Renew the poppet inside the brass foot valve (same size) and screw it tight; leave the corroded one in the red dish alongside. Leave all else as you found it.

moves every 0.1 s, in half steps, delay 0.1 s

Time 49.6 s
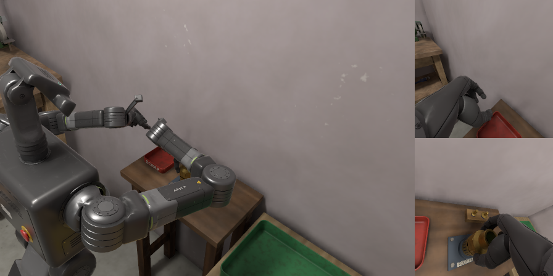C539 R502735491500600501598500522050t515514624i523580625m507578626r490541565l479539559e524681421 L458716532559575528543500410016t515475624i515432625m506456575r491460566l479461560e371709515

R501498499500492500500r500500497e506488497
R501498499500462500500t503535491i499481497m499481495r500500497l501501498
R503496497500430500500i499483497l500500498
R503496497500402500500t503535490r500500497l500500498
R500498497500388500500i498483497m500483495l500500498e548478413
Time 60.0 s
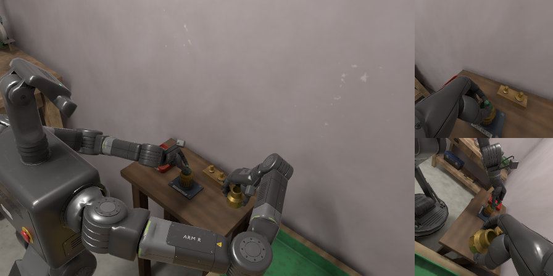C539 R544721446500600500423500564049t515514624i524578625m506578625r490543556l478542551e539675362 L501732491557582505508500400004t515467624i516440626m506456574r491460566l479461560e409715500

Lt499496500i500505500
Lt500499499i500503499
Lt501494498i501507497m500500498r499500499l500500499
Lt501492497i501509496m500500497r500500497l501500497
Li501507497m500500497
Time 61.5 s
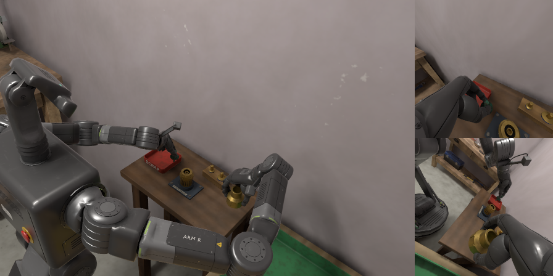C539 R544721446500600500423500564049t515514624i524578625m506578625r490543556l478542551e539675362 L487726505546588512527499404001t515465624i516443626m506456565r490460558l479460552e405711506

L431536569498480511500e445482533
L436540563498486509500e440502521
L445540553497492506500r500498499l500499499e444508514
L460530537
L475518521
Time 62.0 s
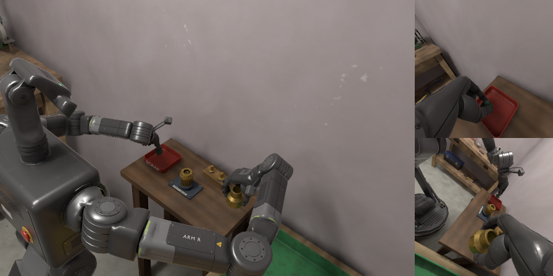C539 R544721446500600500423500564049t515514624i524578625m506578625r490543556l478542551e539675361 L471736522537592515540499408001t515465624i516443626m506455562r490458556l478459551e391706514

hold
hold
L499498499
hold
L497498500
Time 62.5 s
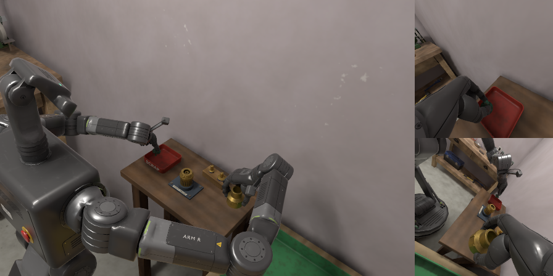C539 R544721446500600500423500564049t515514624i524578625m506578625r490543556l478542551e539675361 L469738523537592516540500408001t515465624i516443626m506455562r490457556l478458551e387707515

hold
L497504500
L497514500
L496526499
L496532499
L497532500
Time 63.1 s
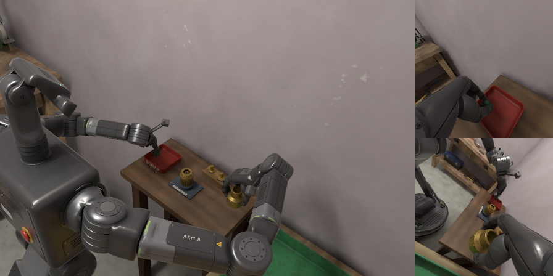C539 R544721446500600500423500564049t515514624i524578625m506578625r490543556l478542551e539675361 L469740523537592516540500408001t515465624i516443626m506455562r490457556l478458551e387708514

L499524499
L499516499t500496499i501504499
Lt499500500i500501500
L497500500t500501500i500499500
Lt500502500i500499500
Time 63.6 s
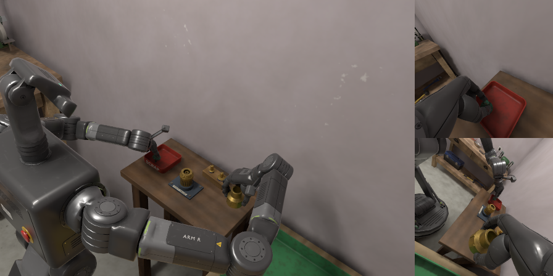C539 R544721446500600500423500564049t515514624i524578625m506578625r490543556l478542551e539675361 L469746523537592516540500408002t515466625i516443626m506455562r490457556l478458551e386710513

Lt500502500i499498500
Lt500503500i499497500
Lt500508500i499491500m500501504r500500503l500501503
Lt500506500i499491500m500500505r500501504
Lm500501504r500502507l501502506
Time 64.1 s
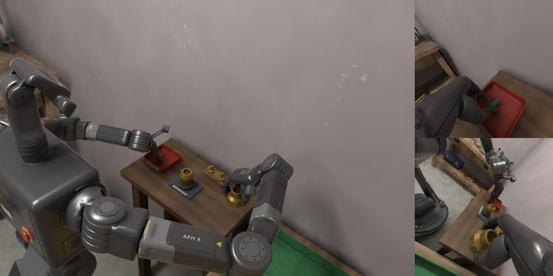C539 R544721446500600500423500564049t515514624i524578625m506578625r490543556l478542551e539675361 L469747523537592516540500408008t515470625i515439626m507455563r490457557l478458551e386711513

Lm500502505l500501503
Lm500502505r499500503l500500503
Lm500500503r500500502l500500502
Lm500500502r500500502
Li500500499m500500502
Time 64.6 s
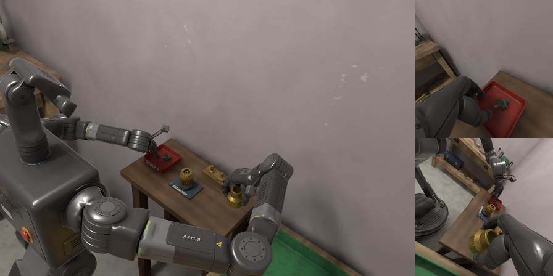C539 R544721446500600500423500564049t515514624i524578625m506578625r490543556l478542551e539675361 L469746523537592516540500408015t515474625i515432626m507457571r490459563l478460557e386711513

Ri498482496m501484495 Lr500500502l500500501
Lm500500502r500501501
hold
L497496500m499499501
Ll501501501
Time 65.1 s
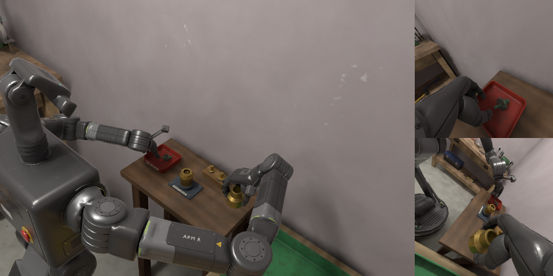C539 R544721446500600500423500564049t514514624i524578625m507578625r490543556l478542551e539675361 L469746523537592516540500408015t515475625i515432625m507457573r490460566l478460559e386711513

L497494500
L497484500m500500501
L497466500e507482510
L507446495501502499500e517474511
L522428488501504499500e533472509
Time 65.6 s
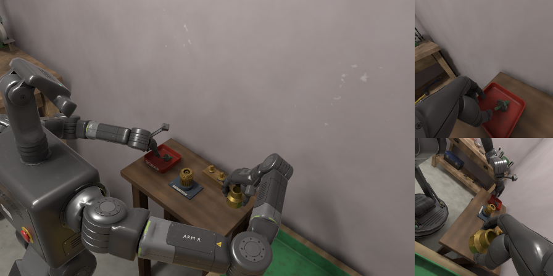C539 R544721446500600500423500564049t514514624i524577625m507578625r490543556l478542551e539675361 L469743523537592516540500408015t515475625i515431625m506457574r490460566l479461560e386709514

L549432477501508496500e552476499
L574456467501512493500e565484489
L589482463502516491500e570492480
Rt504534491 L596492461502516491500e571496473
L595496460502516491500e568494470
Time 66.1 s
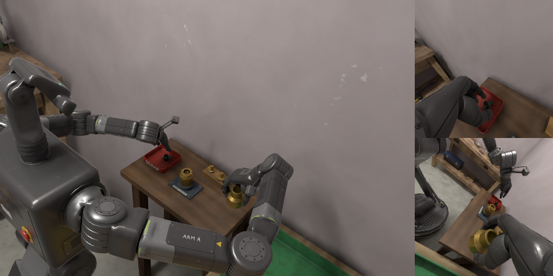C539 R544721446500600500423500564049t514514624i524577625m507578625r490543556l478542551e539675361 L484731517542590514532499405015t515475625i515431625m506457574r490460566l479461560e399704513

L597494457501518490500e568492468
L597496457502518489500e565492465
L597494459502518489500e565492462
L597496459502516489500e563488458
L596498458501516490500e562484457
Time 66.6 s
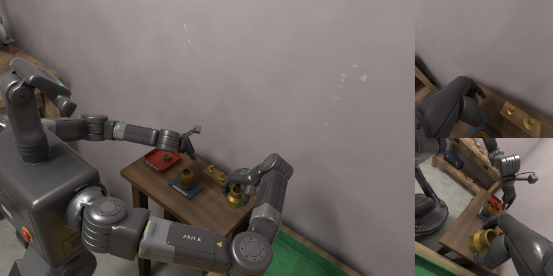C539 R544721446500600500423500564049t515514624i524578625m507578625r490543556l478542551e539675361 L509730507550586508518499402015t515475625i515431625m506457574r490460566l479461560e416702504

L589508463502516491500e559472462
L575528469501514493500e550468470
L553540481501508493500e537472477
L527540492501504496500e522482485
L507530498e510492493
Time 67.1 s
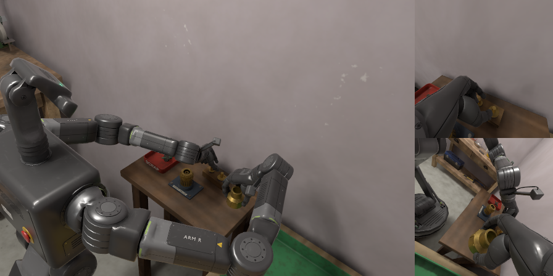C539 R544721446500600500423500564049t515514624i524578625m507578625r490543556l478542551e539675361 L531735498556583503506500400015t515475625i515431625m506457574r490460566l479461560e430696495

Le506496497
L497502500
L497498500
hold
L497500500
L504510501
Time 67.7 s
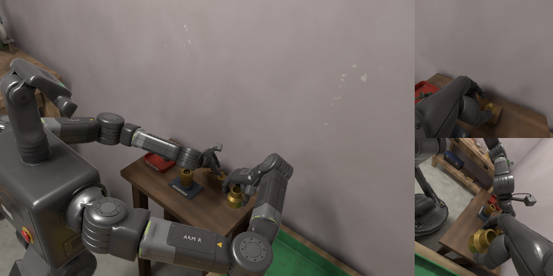C539 R544721446500600501423500564049t515514624i524578625m507578625r490543556l478542551e539675362 L532739498557582503505500400015t515475625i515431625m506457574r490460566l479461560e431695495

L511522502
L511530502
L507528501
L503516500
hold
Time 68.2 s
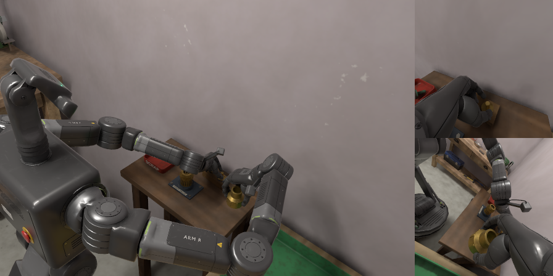C539 R544721446500600500423500564049t515514624i524578625m507578625r490543556l478542551e539675361 L535745498557582503505500400015t515475625i515431625m506457574r490460566l479461560e433697491

L497498500
hold
hold
Lt500494500i500504500
hold
Rt502535491 Lt500494500i500504500
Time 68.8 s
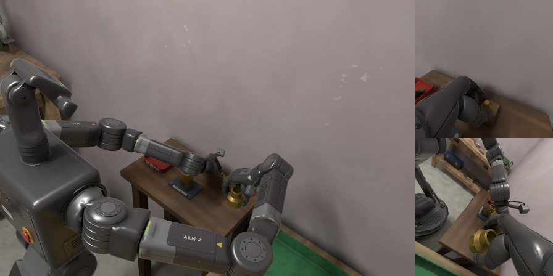C539 R544721446500600500423500564049t515514624i524578625m507578625r490543556l478542551e539675361 L535746499557582503505500400012t515472625i515433625m506457574r490460566l479461560e433698491

Lt500495500i500505500
Lt500495500
Lt500495500i500505500
Lt500495500i501505500
Lt500500499i501505500
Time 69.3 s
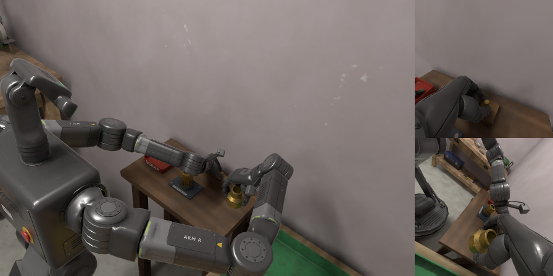C539 R544721446500600500423500564049t515514624i524578625m507578625r490543556l478542551e539675361 L535746498557582503505500400002t515465625i515439625m506457574r490460566l479461560e433697491

Lt500498499i500502500
Lt500493498i500504498m500500499l500500499
Lt501488497i501508497m500500497r500500497l500500497
Ll501500497
L496486499m500500497r500500497
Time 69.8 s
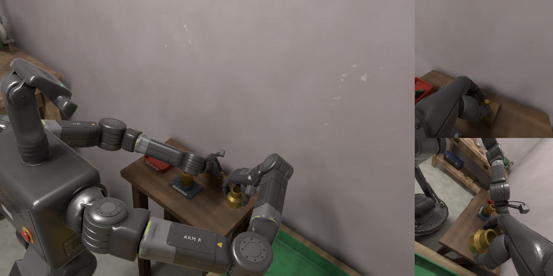C539 R544721446500600500423500564049t515514624i524578625m507578625r490543556l478542551e539675362 L535746499557582503505500400000t515463624i516441625m506456573r490460564l479461558e433697491

L497470500t501491497m500500497r500500497l501499497
L494454500m500500497r500500497e503476511
L492444500m500500497r500500497e499472516
L481432496m500500497r500500497l500500498e495470523
L470418494e487464532
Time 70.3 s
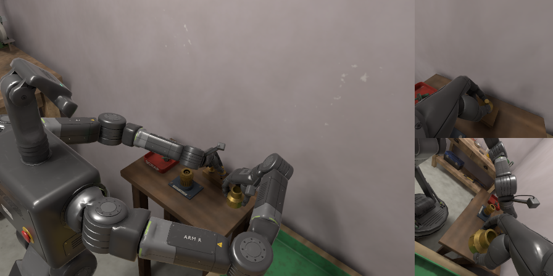C539 R544721446500600500423500564049t515514624i524578625m507578625r490543556l478542551e539675362 L535737498557582503505500400000t515463624i516441625m506456569r490460560l479460554e433694493

L453416489m500500497r500499498l500500498e482448543
L432426486e467456551
L412452484499498501500m500500497r499499498l500499499e457476550
L399476480e449498546
L396494477500498500500e448508539
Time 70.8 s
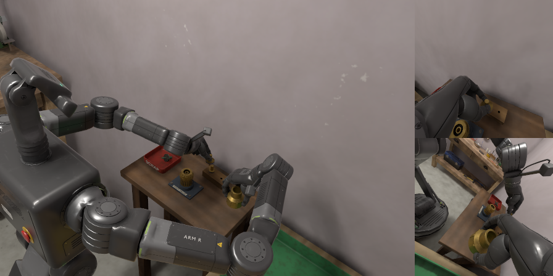C539 R544721446500600500423500564049t515514624i524578625m507578625r490543556l478542551e539675361 L519721495557582503506500400000t515463624i516441625m506456565r490459557l479460552e425685504

L400504478500498500500m500499498r500498499l500499499e450514533
L423510483
L452522491499498501500
L477522495
L491514498
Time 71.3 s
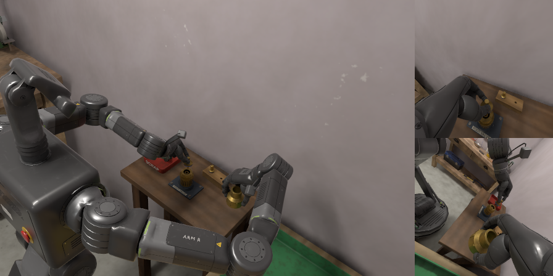C539 R544720446500600500423500564049t515514624i524578625m507578625r490543556l478542551e539675361 L501723491557582504508500400000t515463624i516441625m506455562r490458556l478458551e414688512

hold
hold
hold
L496500499
L496504496
L496506496
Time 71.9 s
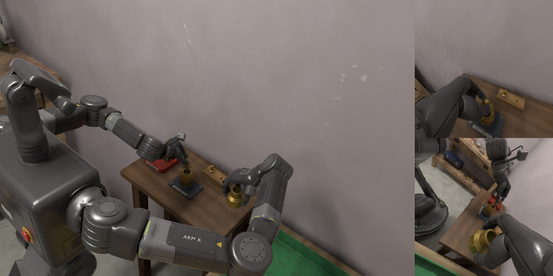C539 R544721446500600500423500564049t515514624i524578625m507578625r490543556l478542551e539675361 L501725491557582504508500400000t515463624i516441625m506455562r490458556l478458551e414689512

L497508497
L496508499
L496508499
L497508500
L497508500
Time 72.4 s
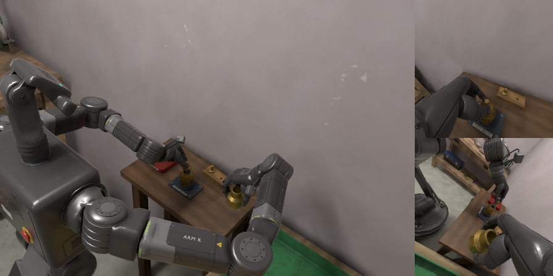C539 R544721446500600500423500564049t515514624i524578625m507578625r490543556l478542551e539675361 L500727490556582504508500400000t515463624i516441625m506455562r490458556l478458551e414691511

L497508500
L497508500
L497508500
L496508499
L496508499
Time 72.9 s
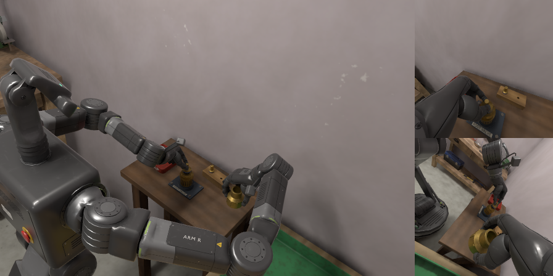C539 R544721446500600500423500564049t515514624i524578625m507578625r490543556l478542551e539675361 L501730491557582504508500400000t515463624i516441625m506455562r490458556l478458551e413692511

L496508499e501498499
L497506500
hold
hold
hold
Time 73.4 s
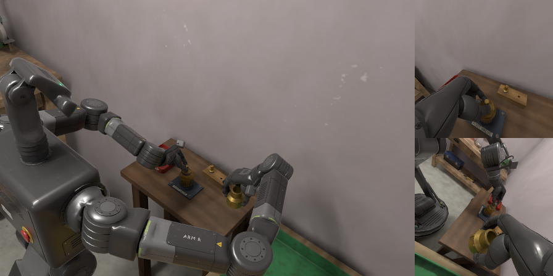C539 R544721446500600500423500564049t515514624i524578625m507578625r490543556l478542551e539675361 L500732491557582504508500400000t515463624i516441625m506455562r490458556l478458551e413692511

Lt501494498i501507498
Lt500498499i500502499
Lt500501500i500499500
Lt500501500i500498500
Lt500502500i500498500
Lt500502500i499498500
Lt500507500i499495500m500500502r500501501l500501501
Lt500509500i499493500r500503503
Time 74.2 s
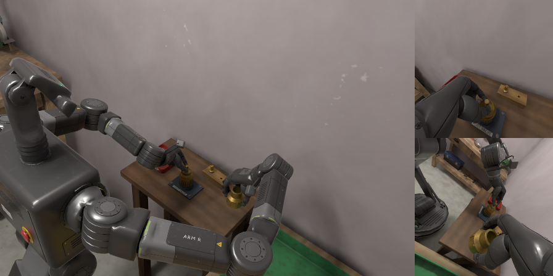C539 R544721446500600500423500564049t515514624i524578625m507578625r490543556l478542551e539675362 L500732490557582504508500400004t515466624i515438625m506455562r490458556l478458551e413692511

Li500495500m500501507r500502506l501502505
Lm500503506l501501504
Lm500501507l501502504
Lm500500505r500500502l500500504
R494494503 Lr500500502l500500504
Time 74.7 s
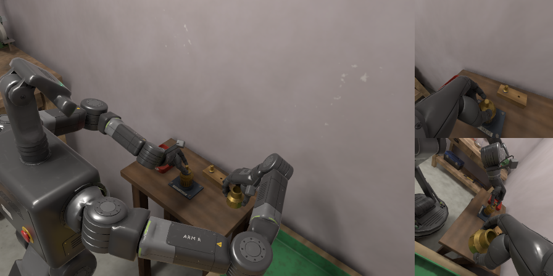C539 R544721446500600500423500564049t515514624i524578625m507578625r490543556l478542551e539675362 L500732490557582504508500400014t515474624i515432626m507457570r490460562l479461556e413692511

R482494513500492500500 Lm500500502r500500502
R467494530500484500500 L497496500m500500502r500500502
R451494550500474500500 L497496500r500500502
R437494565500466500500 L497492500
R426494574500460500500 L490478499
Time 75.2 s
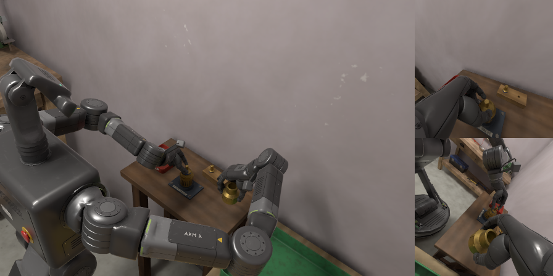C539 R539720452500600500417499556049t515514624i524578625m507578625r490543556l478542551e539676368 L500732490557582504508500400015t514474624i515432626m507457574r490460565l479461560e413692511

R424492574500460500500e494502598 L483460501
R424492574501460499500e488498604 L470440505501498499500
R425492575501460499500e480496604 L457432517500494497500
R424494577500458500500e470498609 L442444539501488496500
R425492575500460500500e463496610 L433470561501484496500
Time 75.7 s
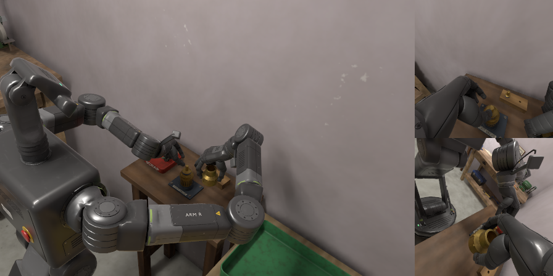C539 R521720471500600501403500524049t515514624i524578625m507578625r490543556l478542551e537677393 L496721492557582505509500400015t514474624i515432626m507457574r490460566l479461560e411688514

R428494572500462500500e456496606 L429488574501482496500
R432494568501464499500e450494601 L428492575501482496500
R447502552501472499500e455496581 L429494574503480494500
R463508534501480499500 L429494574503480494500
R482508513 L429494574503480494500e417492519
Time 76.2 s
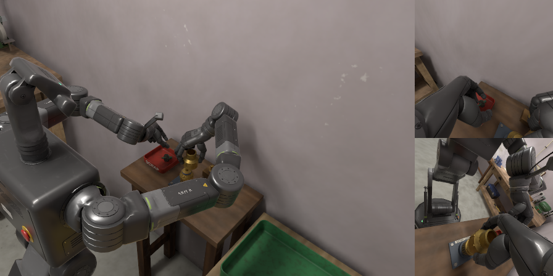C539 R504720488500600500400500491049t515514624i524578625m507578625r490543556l478542551e526676418 L478717510559579515524500403015t514474624i515432626m507457574r490460566l479461560e393686522

L432494571501482496500e418490515
L436492566501482496500e423492510
R501496496500500500500 L442494560501484496500e431496504
R500496497 L455496546501486496500e449494502
L471496531
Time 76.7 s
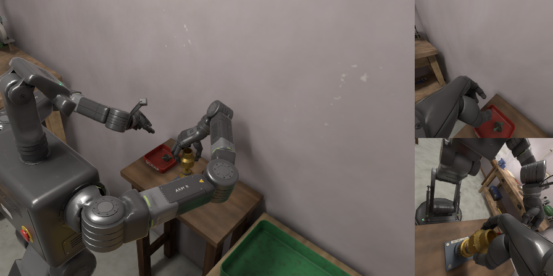C539 R502721490500600501401500487049t515514624i524578625m507578625r490543556l478542551e524676421 L462716528559576525539500408015t514474624i515432626m507457574r490460566l479461560e373684525

L486496515501496499500
hold
hold
hold
hold
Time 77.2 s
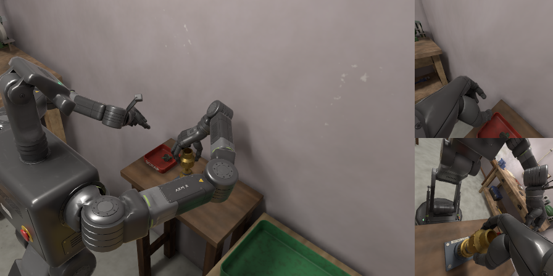C539 R502721490500600500401500487049t515514624i524578625m507578625r490543556l478542551e524676421 L458716533559575528543500410015t514474624i515432626m507457574r490460566l479461560e368684525

hold
L501496496
hold
hold
hold
R499514499
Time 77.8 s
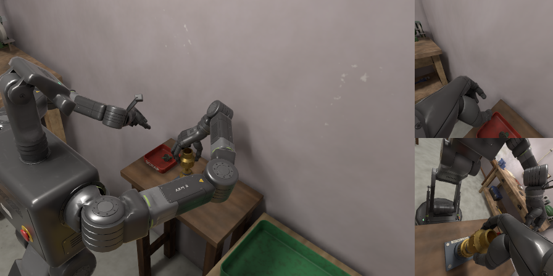C539 R502721490500600500401500487049t515514624i524578625m507578625r490543556l478542551e524676421 L458715533559575528543500410015t514474624i515432626m507457574r490460566l479461560e369684525

R500530500
R500544500
R500542500
R501536499
R500524497
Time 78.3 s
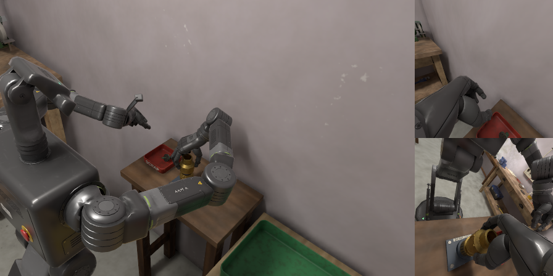C539 R502730491500600500401500487049t515514624i524578625m507578625r490543556l478542551e523680422 L458715533559575528543500410015t514474624i515432626m507457574r490460566l479461560e369684525

R500518497
R497514497500504500500
R497508497500532500500e519506474
R497502497500564500500e537508442
R498500496500594500500t504535491i498483497m499485496
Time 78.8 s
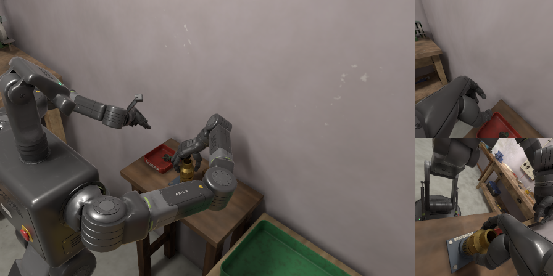C539 R502734491500600500400500501049t515514624i524577625m507577625r490543556l478542551e524683420 L458716533559575528543500410015t514474624i515432626m507457574r490460566l479461560e369684525

R500500497500608500500
R499500499500608500500e539494416
R499500499501602501500
R499500499501594501500
R499500499501586501500
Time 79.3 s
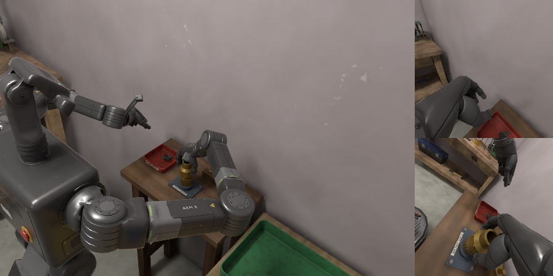C539 R502734491500600500437500578049t515514624i524577625m507578625r490543556l478542551e534683400 L458715532559575528543500410015t514474624i515432626m507457574r490460566l479461560e369684525

R499500499500584500500
R499500499499584501500
R499500499499586501500
R499500499500590500500
R499500499499600499500
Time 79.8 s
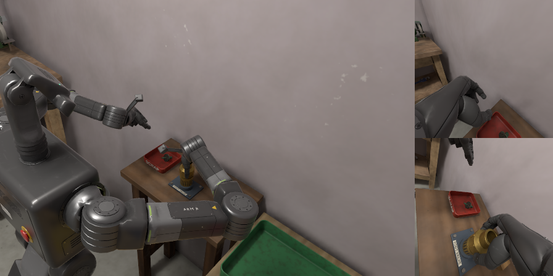C539 R502735491499600500505500600049t515514624i524577625m507578625r490543556l478542551e536681395 L458715532559575528543500410015t514474624i515432626m507457574r490460566l479461560e369684525

R500500500499612499500 L499498499
R500500500499620499500
R501500499499620499500
R501500499499604499500
R501502499499584499500t503528494i498487497m500488497e456516565
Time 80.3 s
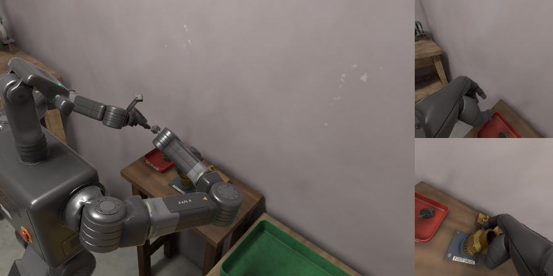C539 R502735491499600500585500553049t515514624i524577625m507577625r490543556l478542551e528688410 L458715532559575528543500410015t514474624i515432626m507457574r490460566l479461560e369684525

R501502499499554499500t501511499i499495499m500495499
R501500499499530499500t501500500i500501500m500501500e484494526
R501500496497512500500t501499500
Rt501499500i500502500m500502500
R501500496499502501500t501499500i500503500m500502500
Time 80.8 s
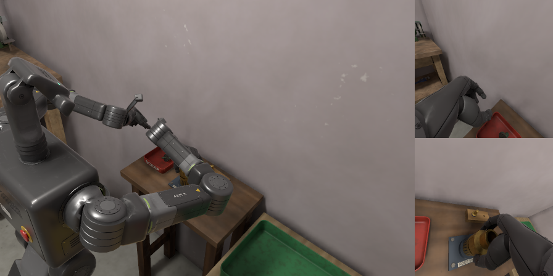C539 R502735491500600500598500522053t514511624i524578625m506579625r490543556l478542551e522689420 L458715533559575528543500410015t514474624i515432626m507457574r490460566l479461560e369684525

Rt501496500i500506500m500505500r500499501l500500501
Rt501495500i500507500m500506500r500498504l500499504
R500498497t501497500i500504500m500504500r500499503l501497504
R500498497500486500500t500499500r500498506l501498505
R499498499500456500500t500502500r500500504l500500503
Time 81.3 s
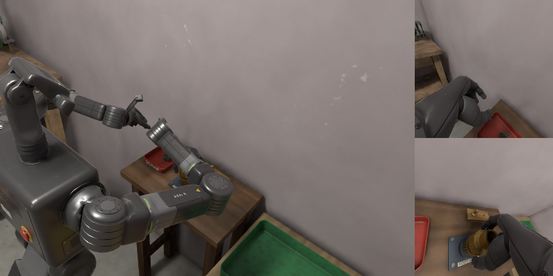C539 R502735491500600500598500522064t515506624i524586625m507585625r490542559l478539554e522689420 L458716533559575528543500410015t514474624i515432626m507457574r490460566l479461560e369684525

R500498497500424500500r500500504l500500503e542478446
R500498497500400500500r500500503l500500503
R501498499500386500500r500500503
R499496499501382501500r500500503e542474416
R499496499501386501500r500499503
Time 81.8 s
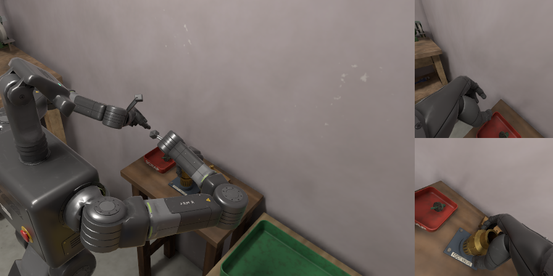C539 R502735491500600499555501583062t515508624i524586625m507585625r490541565l478539559e531685406 L458715532559575528543500410015t514474624i515432626m507457574r490460566l479461560e369684525

R499496499501398501500r500499501e524460451
R499498499501408501500
R499496499501414501500
R499496499501416501500
R499496501501416501500
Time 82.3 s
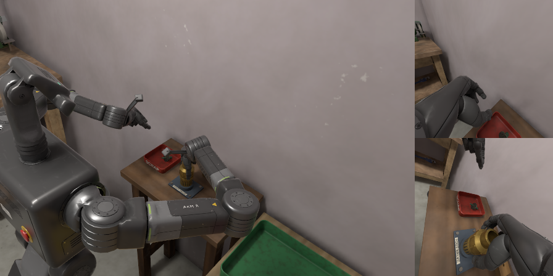C539 R502735491500600499474501597062t515508624i524586625m507585625r490540567l478539559e536677395 L458716533559575528543500410015t514474624i515432626m507457574r490460566l479461560e369684525

R497496500501416501500
R497496497500412500500e479544540
R497496497500406500500
R497500497500394500500
R499496499501390501500
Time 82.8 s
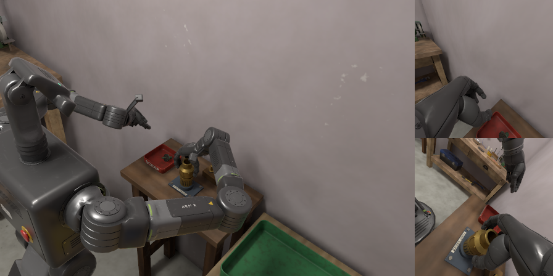C539 R502735491500600499414500552062t515508624i524586625m507585625r490540566l478539559e533684403 L458716532559575528543500410015t514474624i515432626m507457574r490460566l479461560e369684525

R497496497500402500500
R497496497500426500500t500504500i500496500m500496500
R498498496501456499500t500510500i500490500m500491500
R501498496501488499500t500512500i500488500m500488500
R503498497500530497500t499502500i500501500m500501500
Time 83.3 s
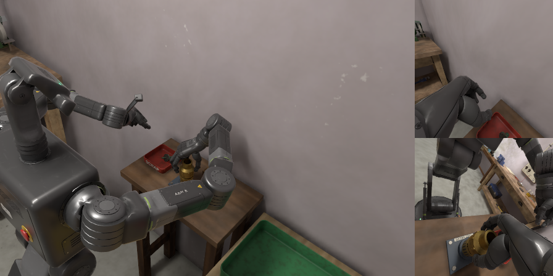C539 R501735491499600500401499490053t516512624i524579625m507579625r490540566l478539559e523684421 L458716533559575528543500410015t514474624i515432626m507457574r490460566l479461560e369684525

R501498499499568499500t500512499i499498500m500499499r500501498l501500499e536506441
R501500499500596500500t502525495i498491498m499493497r500500497l501500497
R500500497500610500500t504533492i498483497m499486496r500500497
R499498499503608500500r500500497
R499496499503600500500t504533491i499479496m500483496r500500497l501501498e530482432
